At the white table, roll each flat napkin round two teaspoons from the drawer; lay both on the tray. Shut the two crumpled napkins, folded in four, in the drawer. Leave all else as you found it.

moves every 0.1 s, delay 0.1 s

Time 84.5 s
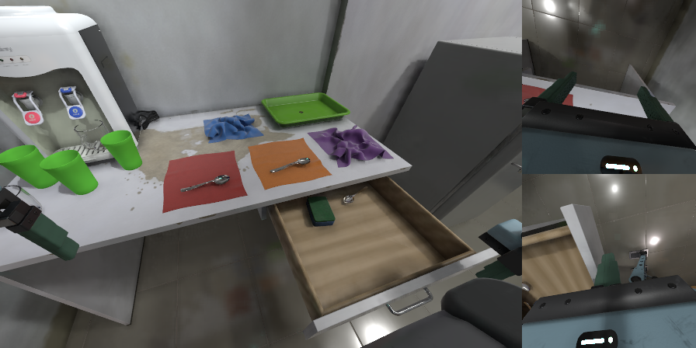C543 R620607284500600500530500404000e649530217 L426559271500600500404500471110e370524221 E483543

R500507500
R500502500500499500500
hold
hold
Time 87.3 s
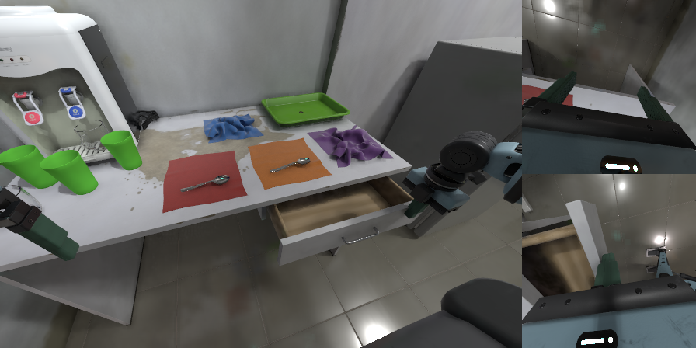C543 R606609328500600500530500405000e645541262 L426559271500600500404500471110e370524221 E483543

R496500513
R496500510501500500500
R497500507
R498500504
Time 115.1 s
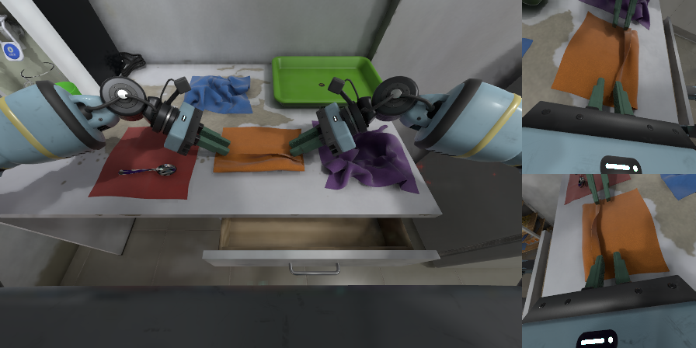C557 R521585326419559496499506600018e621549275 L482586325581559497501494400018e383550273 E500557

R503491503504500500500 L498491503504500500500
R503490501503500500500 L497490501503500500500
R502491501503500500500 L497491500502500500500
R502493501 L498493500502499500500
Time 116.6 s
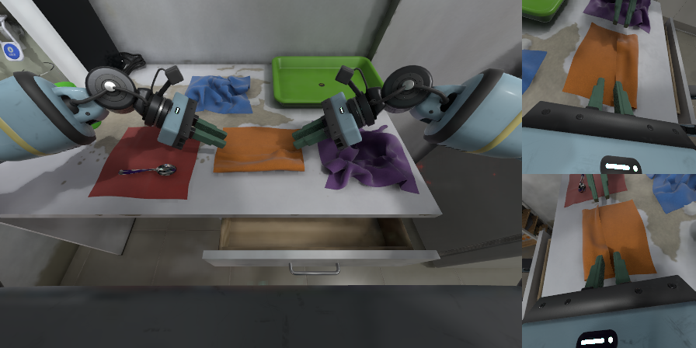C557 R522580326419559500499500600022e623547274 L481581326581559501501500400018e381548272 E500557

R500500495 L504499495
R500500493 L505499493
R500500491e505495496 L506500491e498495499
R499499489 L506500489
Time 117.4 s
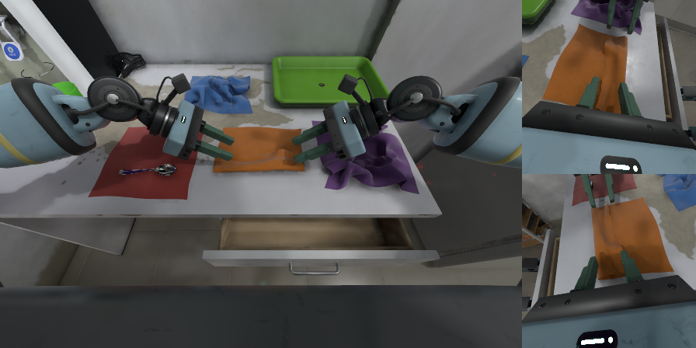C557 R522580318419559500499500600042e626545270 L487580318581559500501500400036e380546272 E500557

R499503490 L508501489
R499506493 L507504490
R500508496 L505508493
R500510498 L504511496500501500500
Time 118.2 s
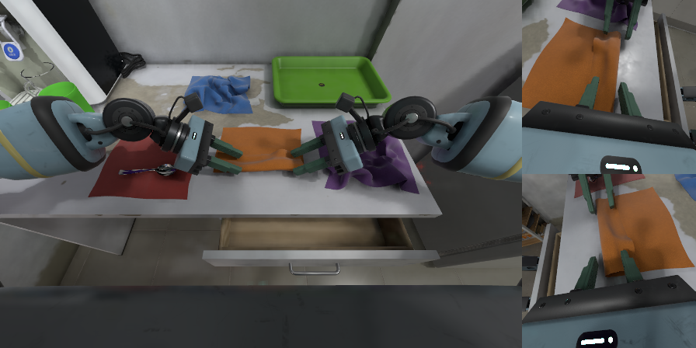C557 R521586314419559500499500600042e627548268 L491586313581559500500500400036e381549272 E500557

R500502500
L500501500
hold
hold
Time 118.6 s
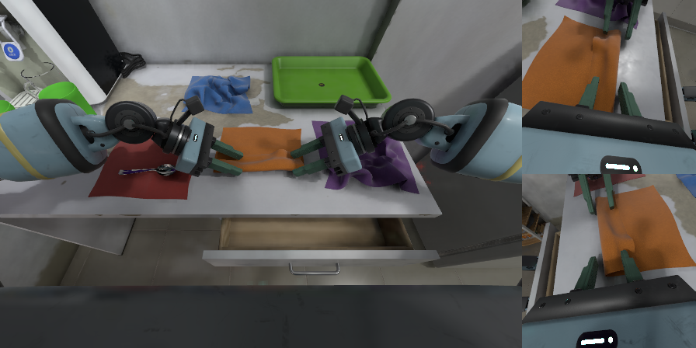C557 R521586314419559500499500600042e627548268 L491587313581559500500500400036e381549272 E500557

hold
R500501500 L500501500
R500502500
R500503500 L500501500
R500503500 L500501500
R500503500 L500502500
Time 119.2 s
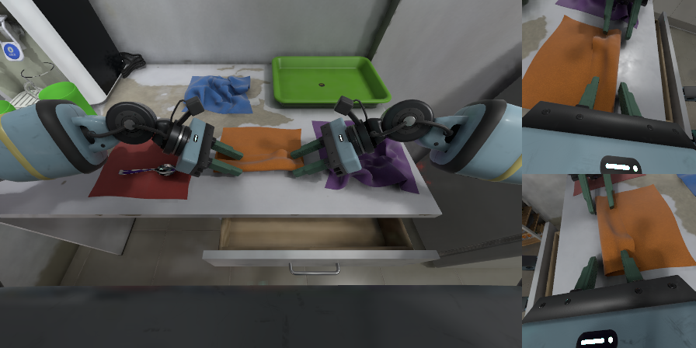C557 R521587314419559500499500600042e627548268 L491587313581559500500500400036e381549272 E500557

R500503500
R500503500 L500501500
L500501500
R500504500 L500502500
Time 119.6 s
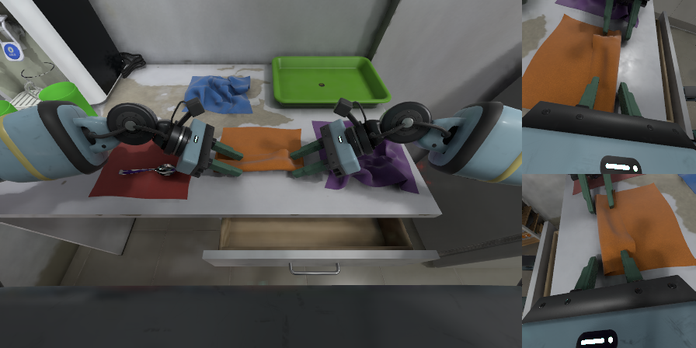C557 R521588314419559500499499600042e627549268 L491587313581559500500500400036e381550272 E500557

R500503500
hold
R500503500499500500495 L500502500500500500496
hold
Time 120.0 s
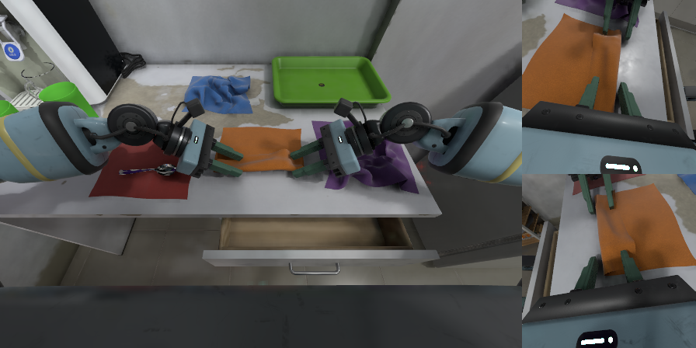C557 R521588314419558500499499600042e627549268 L491588313581559500500500400032e381550272 E500557

hold
L500502500
hold
L500503500
hold
L500502500
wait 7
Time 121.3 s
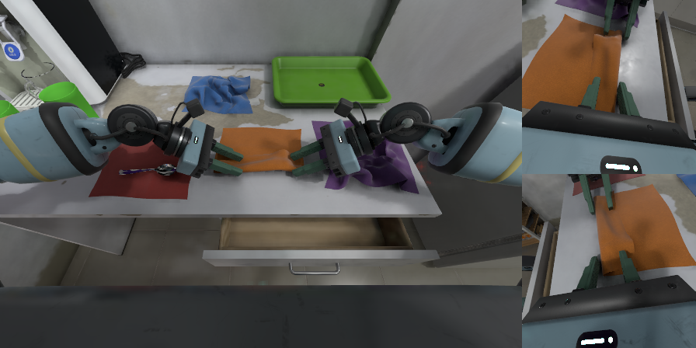C557 R521588314418558500499499600037e627549268 L491588313581559500500501400032e381550272 E500557

hold
hold
R500504499 L500503500
hold
R501503499 L500502500
hold
hold
hold
hold
R500504500
hold
R500503499
L500503500
hold
L500502500
hold
hold
hold
hold
hold
hold
L500503500
hold
L500502500
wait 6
R500504500 L500503500
hold
R500503499 L500502500
hold
hold
R500503500499500499495 L500503500499500500493
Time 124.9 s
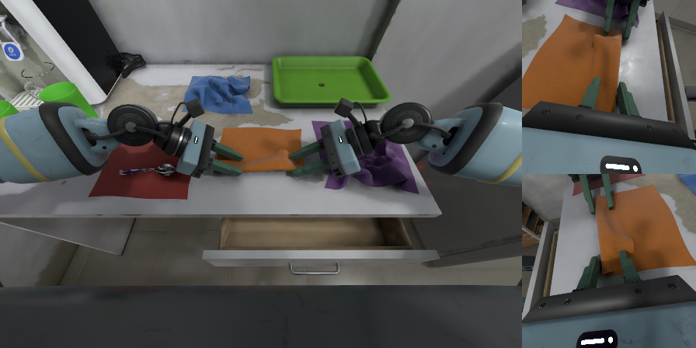C557 R521588314419558500499499600037e627549268 L491588313581559500500501400032e381550272 E500557

hold
L500502500
hold
R500504499
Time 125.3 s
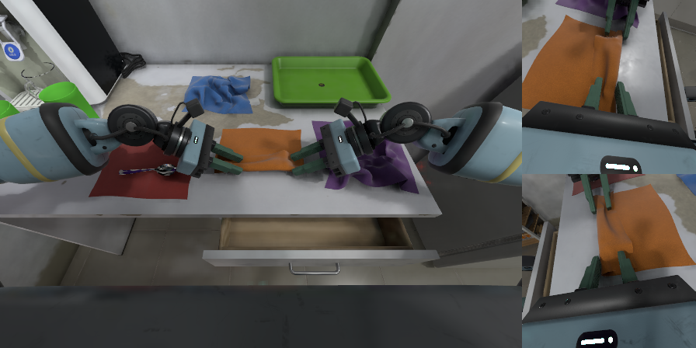C557 R521588315419558500500499600032e627549268 L491588313581558500500500400025e381550272 E500557

hold
R500503499 L500502500500500501503
hold
hold
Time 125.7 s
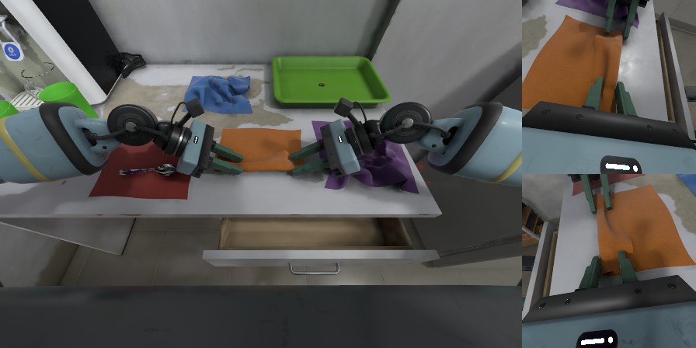C557 R521588315419558500500499600032e627549268 L491588313581559500500501400028e381550272 E500557

L500502500499500500497
hold
hold
L500503500
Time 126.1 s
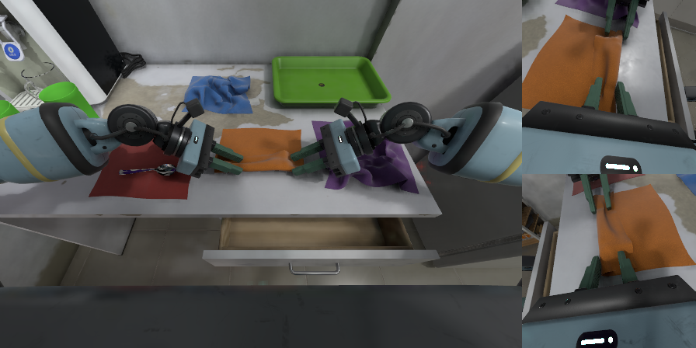C557 R521588315419558500500499600032e627549268 L491588313581558500500500400025e381550272 E500557

hold
L500502500
hold
R500504499 L500502500500500501503
hold
R500503499
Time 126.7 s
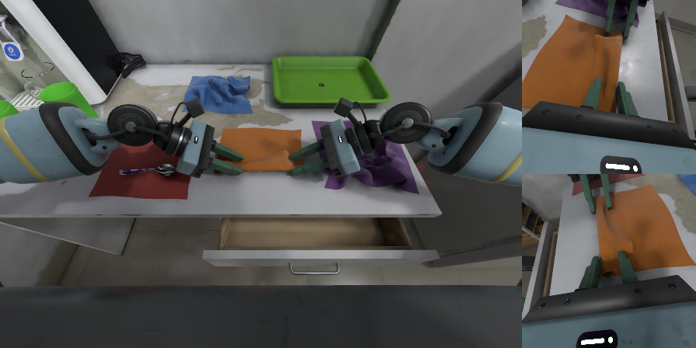C557 R521588315419558500500499600032e627549268 L491588313581559500500501400028e381550272 E500557

L500502500499500500497
hold
hold
hold
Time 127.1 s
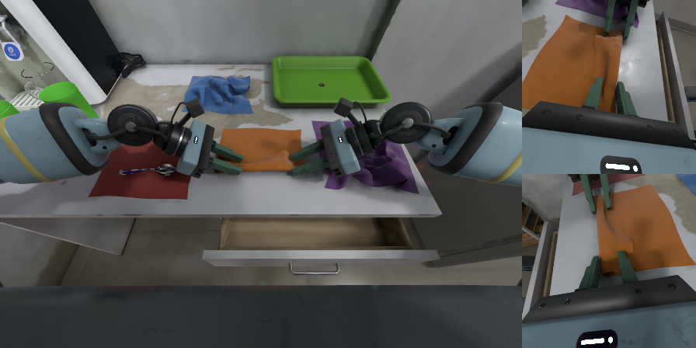C557 R521588315419558500500499600032e627549268 L491588313581558500500500400025e381550272 E500557

hold
L500503500
hold
L500502500500500501503
hold
R500504499
L500502500499500500497
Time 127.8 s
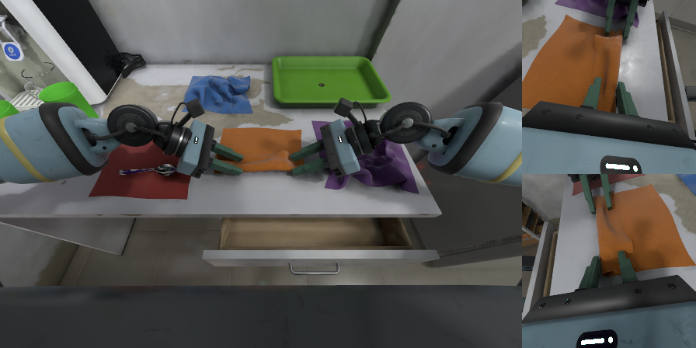C557 R521588315419558500500499600032e627549268 L491588313581559500500501400028e381550272 E500557

R500503499
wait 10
R500504499
hold
R500503499
hold
hold
hold
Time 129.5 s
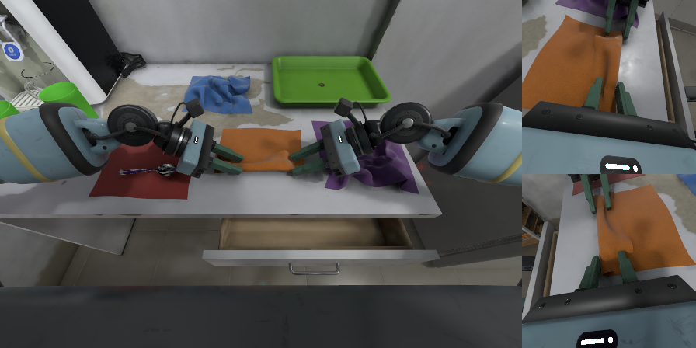C557 R521588314419558500500499600032e627549268 L491588313581558500500500400025e381550272 E500557

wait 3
R500504499499500499491 L500502500499500501496
hold
R500503499
R500503499499499500503
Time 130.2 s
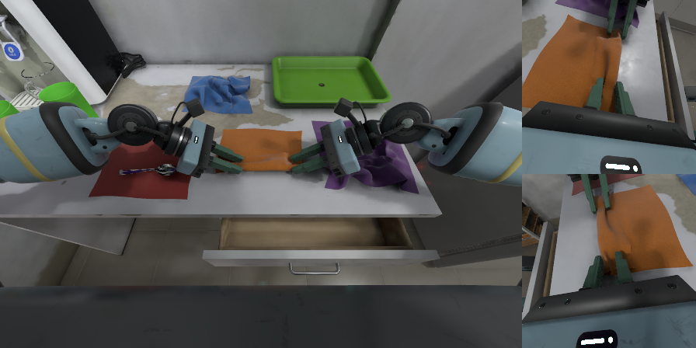C557 R521588315419558500500499600023e627549268 L491588313581559500500500400021e381550272 E500557

R500503499499500500497 L500503500500500500495
L500502500
R500503500
hold
R500503500500499499493 L500502500499500501495
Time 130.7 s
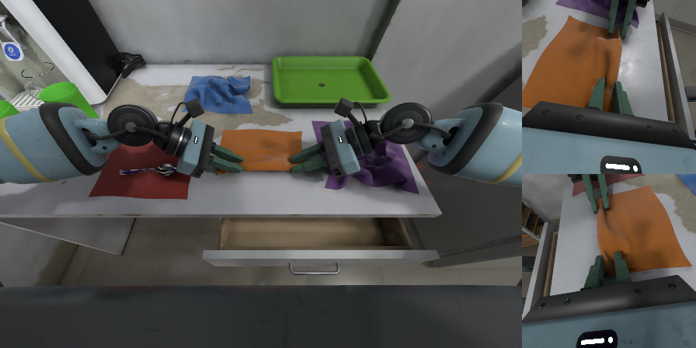C557 R521588314419558500500500600020e627549268 L491588313581558500500501400016e381550272 E500557

hold
hold
hold
R500503500499500499496 L500503500500500500496
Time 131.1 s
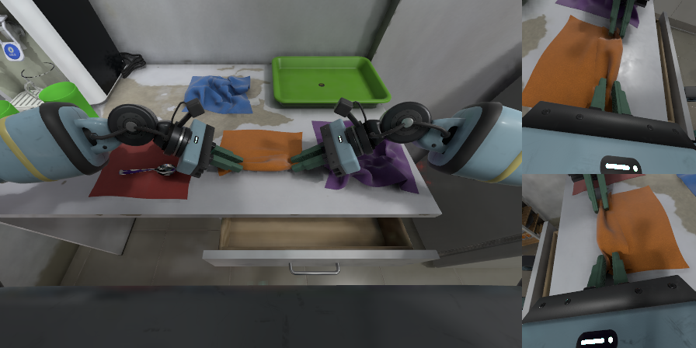C557 R521588315419558500499499600013e627549268 L491588313581559500500500400012e381550272 E500557

L500502501
R500504500499500500497
hold
R501503500500500499504
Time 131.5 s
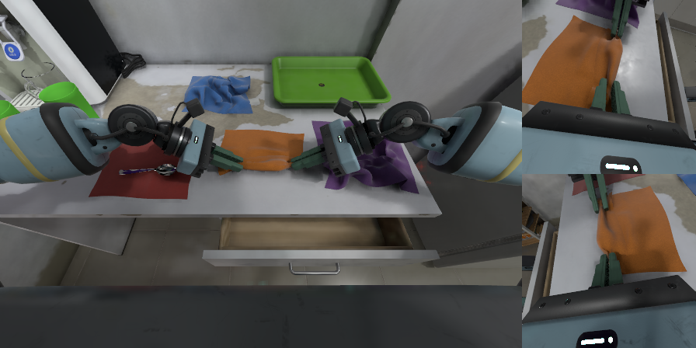C557 R521588315418558500499500600003e627549269 L491588313581558500500500400011e381550272 E500557

hold
hold
hold
hold
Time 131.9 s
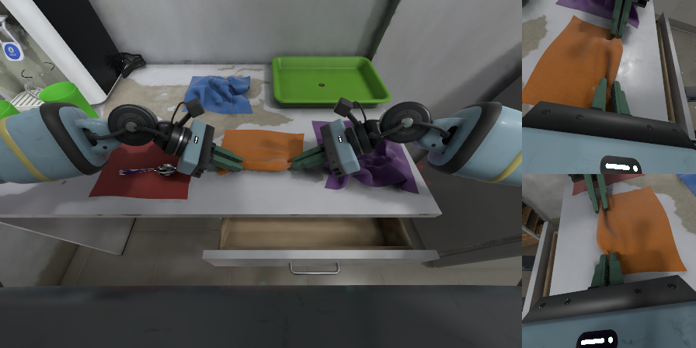C557 R521588315419558500499499600005e627549269 L491588313581558500500500400011e381550272 E500557

hold
hold
hold
hold
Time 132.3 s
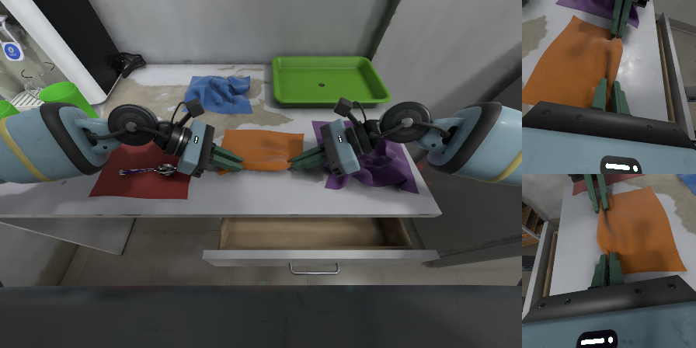C557 R521588315419558500499499600004e627549269 L491588313581558500500500400011e381550272 E500557

hold
hold
hold
hold
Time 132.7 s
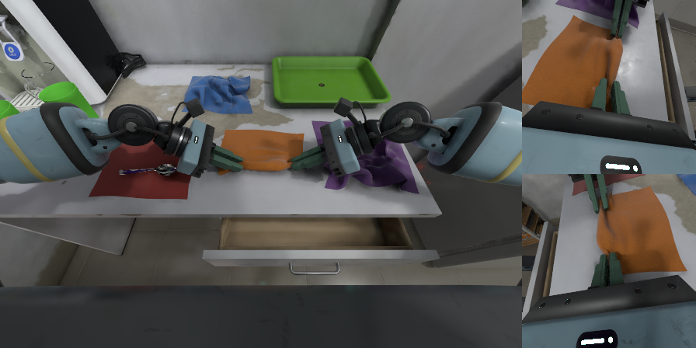C557 R521588315419558500499499600004e627549269 L491588313581558500500500400011e381550272 E500557

hold
hold
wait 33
R500504500499500499495 L500502500500500501495
R500503500
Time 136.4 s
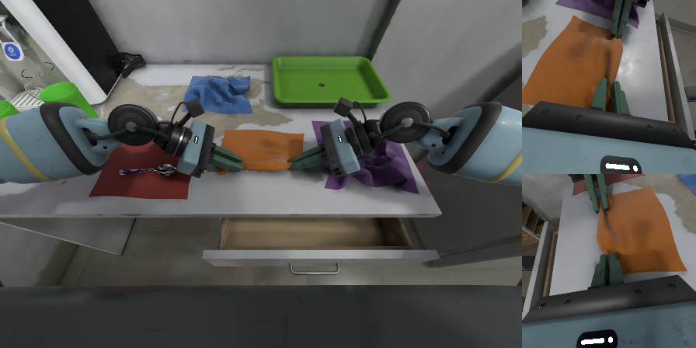C557 R521588315419558500499500600002e627549269 L491588313581559500500500400010e381550272 E500557

L500502501
hold
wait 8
R501501500500500500500 L500500501499500500500
R501498501500500501500 L500497501499499499500
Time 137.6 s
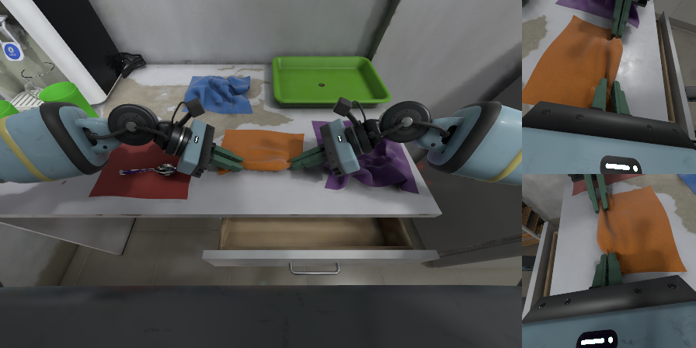C557 R521588315419558500499500600002e627549269 L491588313581559500500500400010e381550272 E500557

R500494502499500503500 L500493502499499497500
R500492502499500504500 L499491502499500495500
R500492501498501505500 L500492501498500494500
R500493501497501506500 L500493501497499494500
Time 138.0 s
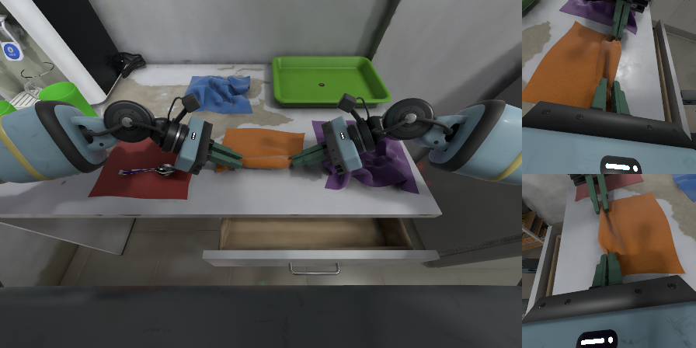C557 R521585315416554499500502600002e628550268 L491584314585553499501498400010e380552271 E500557

R500494501496500507500 L500494501496499493500
R500494501495500508500 L500494502496499492500
R500494501495501508500 L500494501496500492500
R500494502496501507500 L500493501496500492500
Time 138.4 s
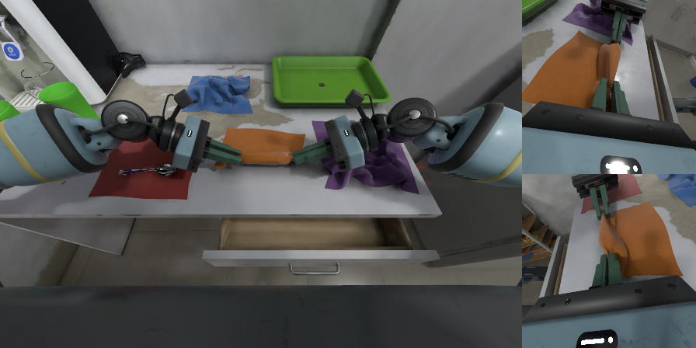C557 R521582316410543496500509600002e628554266 L491582314590544497501491400010e380555269 E500557

R500494501496501507500 L500494501496499492500
R500494501495500507500 L500494501495499493500
R500494501494501506500 L500494501494499494500
R500495501494501505500 L500495501494499495500
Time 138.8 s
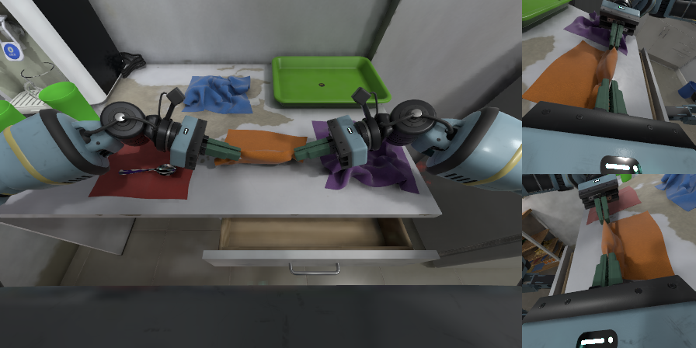C557 R521579316406534494500516599002e628557265 L491579315594534496501484401004e380559267 E500557

R500495502493501505500 L500496502493499495500
R500495502492501504500 L500495502493499496500
R500496501492502504500 L500495501493499496500
R500495500493502504500 L500495501492498496500
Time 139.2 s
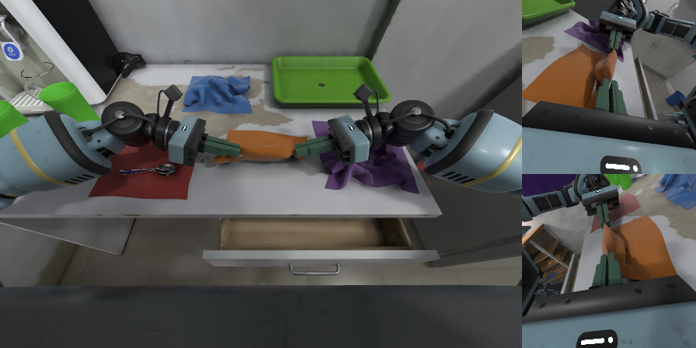C557 R521577317404527493500527596002e627558265 L490577316596527494501473404004e380561267 E500557

R500495501493501504500 L500496501492498496500
R500496502492501504500 L500496501493499496500
R500496502492502504500 L500496501493499496500
R500495501493502503500 L500495501493498496500
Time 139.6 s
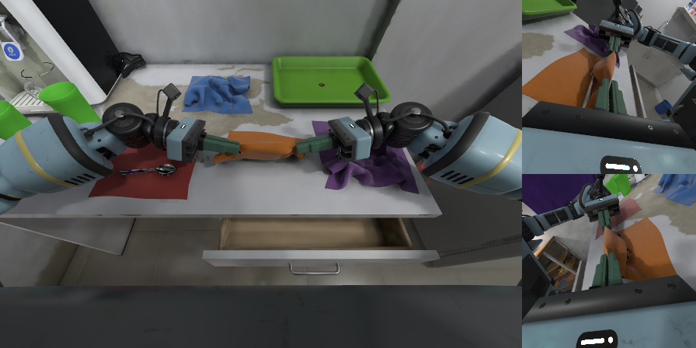C557 R521575317402520492501538593002e627560264 L490575316598520493502462408004e381563267 E500557

R500495501493501503500 L500495501493498496500
R500496501494501504500 L500496501493499496500
R500497501494501503500 L500497502494499497500
R500498501495501502500e500498501 L500497501496499497500
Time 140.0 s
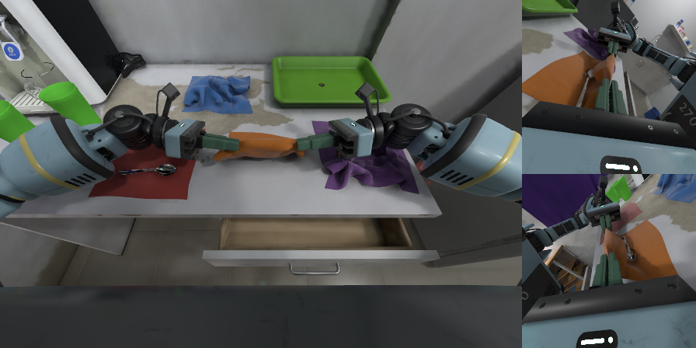C557 R522573318401515492500547588002e627561264 L490573317599515494501453412003e381564266 E500557

R500498501497501502500 L500497500497500498500
R500498501498501501500 L500499500498500499500
hold
hold
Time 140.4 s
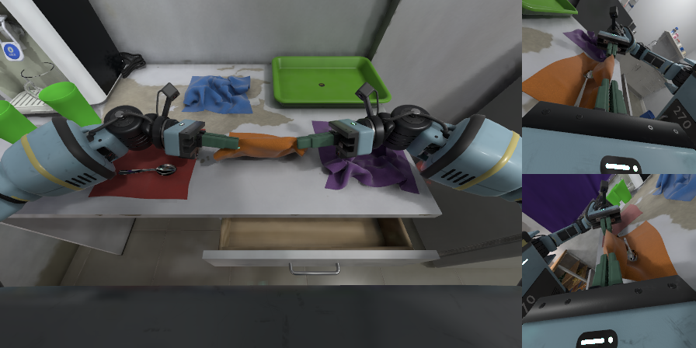C557 R521572318401513493500550587002e627560264 L490572317599512494501450414003e381565266 E500557

hold
hold
hold
R500501499
R500501499501499500500 L500501500501500501500
